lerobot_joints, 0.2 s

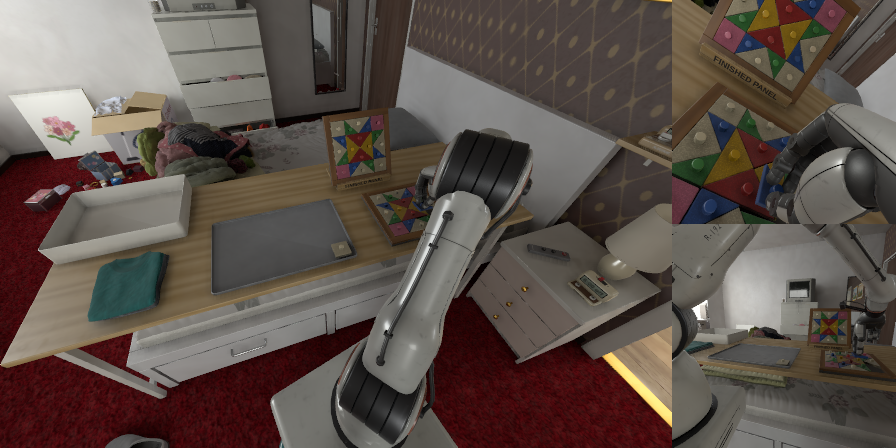R joints 63 32 90 35 45 -89, 475 -543 90, 4 1 -100, 95 -31 4, 6, tips 22 53 176, 34 80 178, 8 80 178, -14 59 86, -30 57 78. Torso joints 460. Base. Camera 10 113 728, 60 -35 -72, -50 -86 0
{"j1.pos": 62.6, "j2.pos": 31.9, "j3.pos": 90.1, "j4.pos": 35.3, "j5.pos": 44.9, "j6.pos": -88.9, "grip.pos": 4, "thumb_x.pos": 21.9, "thumb_y.pos": 52.9, "thumb_z.pos": 176.2, "index_x.pos": 34.0, "index_y.pos": 79.8, "index_z.pos": 177.7, "middle_x.pos": 8.4, "middle_y.pos": 80.1, "middle_z.pos": 177.6, "ring_x.pos": -14.1, "ring_y.pos": 58.6, "ring_z.pos": 85.9, "little_x.pos": -30.1, "little_y.pos": 56.8, "little_z.pos": 77.8, "t1.pos": 460.0, "forward.pos": 0.0, "left.pos": 0.0, "turn_left.pos": 0.0}

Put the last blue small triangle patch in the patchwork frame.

{"j1.pos": 63.7, "j2.pos": 35.3, "j3.pos": 85.8, "j4.pos": 34.6, "j5.pos": 41.6, "j6.pos": -84.0, "grip.pos": 0, "thumb_x.pos": 22.4, "thumb_y.pos": 55.8, "thumb_z.pos": 175.3, "index_x.pos": 33.3, "index_y.pos": 77.7, "index_z.pos": 177.2, "middle_x.pos": 8.3, "middle_y.pos": 78.6, "middle_z.pos": 177.0, "ring_x.pos": -14.3, "ring_y.pos": 58.8, "ring_z.pos": 85.9, "little_x.pos": -30.0, "little_y.pos": 57.3, "little_z.pos": 77.0, "t1.pos": 460.0, "forward.pos": -0.1, "left.pos": 0.0, "turn_left.pos": 0.0}
